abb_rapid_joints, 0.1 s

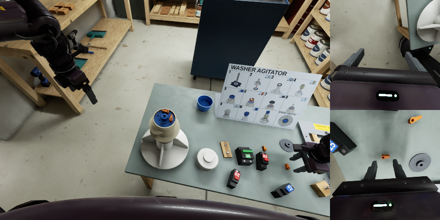R joints 81 80 -122 78 -49 7 6, 352 -566 772, 0 0 -100, 100 -10 0, 42. L joints 129 50 -138 96 -71 22 99, 503 337 1023, 0 0 -100, -50 -87 0, 110. Torso joints 763. Base. Camera 128 2 1464, 58 3 -81, 5 -100 0
T_ROB_R: MoveAbsJ [80.6,80.3,-122.2,77.8,-48.8,6.6,6.1], vmax, fine, tool0;
T_ROB_R: g_MoveTo 41.7;
T_ROB_L: MoveAbsJ [129.3,50.0,-138.5,96.0,-70.7,22.0,99.4], vmax, fine, tool0;
T_ROB_L: g_MoveTo 110.0;
Set_torso [762.8];
Set_base [0.0,0.0,0.0];

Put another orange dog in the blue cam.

T_ROB_R: MoveAbsJ [80.1,80.1,-122.4,77.9,-48.0,6.5,6.4], vmax, fine, tool0;
T_ROB_L: MoveAbsJ [129.3,50.1,-138.5,96.1,-70.7,21.9,99.4], vmax, fine, tool0;
Set_base [0.0,-0.1,0.0];
